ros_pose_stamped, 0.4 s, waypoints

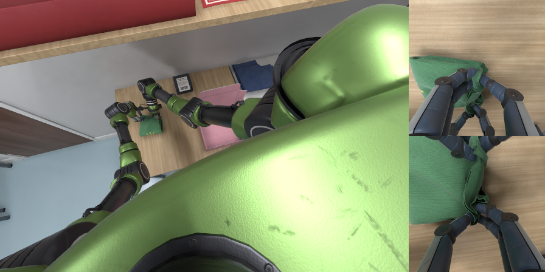R 604 -2 839, 12 10 -99, 94 -33 8, 0, tips 0 -6 146, 12 6 147, -12 4 147. L 646 94 844, -4 -11 -99, 91 -41 1, 1, tips 0 11 146, 12 -8 148, -12 -6 147. Base. Camera 78 -29 1670, 26 -18 -95, -56 -83 0
right_pose: {position: {x: 0.6039, y: -0.0022, z: 0.8394}, orientation: {x: -0.812, y: -0.578, z: -0.081, w: 0.006}}
right_gripper: {position: 0.0000}
right_thumb: {thumb_x: 0.0000, thumb_y: -0.0061, thumb_z: 0.1462}
right_index: {index_x: 0.0115, index_y: 0.0065, index_z: 0.1472}
right_middle: {middle_x: -0.0115, middle_y: 0.0045, middle_z: 0.1474}
left_pose: {position: {x: 0.6461, y: 0.0937, z: 0.8439}, orientation: {x: 0.839, y: 0.541, z: -0.049, w: 0.036}}
left_gripper: {position: 0.0006}
left_thumb: {thumb_x: 0.0000, thumb_y: 0.0111, thumb_z: 0.1459}
left_index: {index_x: 0.0115, index_y: -0.0076, index_z: 0.1475}
left_middle: {middle_x: -0.0115, middle_y: -0.0057, middle_z: 0.1471}
base: {forward: 0.0000, left: 0.0000, turn_left: 0.000}

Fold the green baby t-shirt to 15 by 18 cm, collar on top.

right_pose: {position: {x: 0.6011, y: -0.0014, z: 0.8482}, orientation: {x: -0.810, y: -0.579, z: -0.091, w: -0.009}}
right_thumb: {thumb_x: 0.0000, thumb_y: 0.0207, thumb_z: 0.1294}
right_index: {index_x: 0.0115, index_y: -0.0149, index_z: 0.1358}
right_middle: {middle_x: -0.0115, middle_y: -0.0175, middle_z: 0.1354}
left_pose: {position: {x: 0.6430, y: 0.0949, z: 0.8523}, orientation: {x: 0.839, y: 0.541, z: -0.049, w: 0.036}}
left_gripper: {position: 0.0000}
left_thumb: {thumb_x: 0.0000, thumb_y: -0.0160, thumb_z: 0.1305}
left_index: {index_x: 0.0115, index_y: 0.0149, index_z: 0.1358}
left_middle: {middle_x: -0.0115, middle_y: 0.0150, middle_z: 0.1357}
